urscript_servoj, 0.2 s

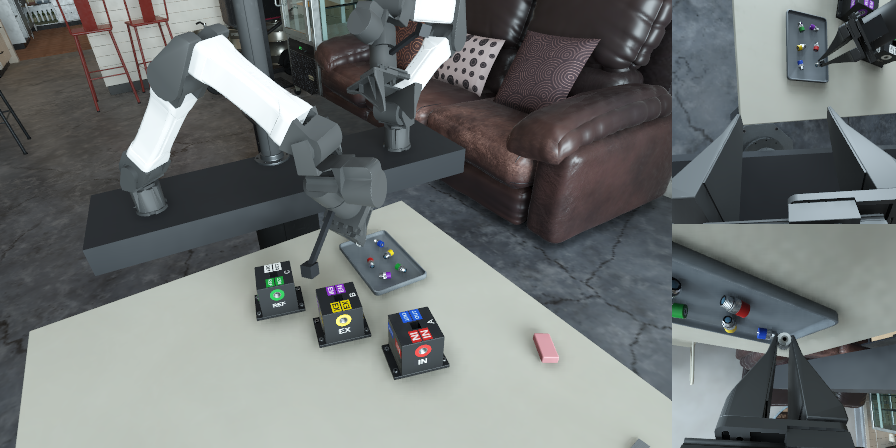R joints 40 43 81 48 49 -77, 357 56 35, -35 56 -75, -86 -51 2, 11. L joints 63 -64 142 68 112 -111, 217 218 215, 57 -29 -77, 9 -91 40, 75. Camera 982 -199 522, -79 27 -55, 37 92 -8
servoj([0.7060, 0.7488, 1.4195, 0.8386, 0.8614, -1.3428]) # right
rq_move(219) # right
servoj([1.1005, -1.1153, 2.4792, 1.1868, 1.9621, -1.9409]) # left
rq_move(0) # left

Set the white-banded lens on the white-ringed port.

servoj([0.7060, 0.6607, 1.4514, 0.8454, 0.9362, -1.1940]) # right
rq_move(253) # right
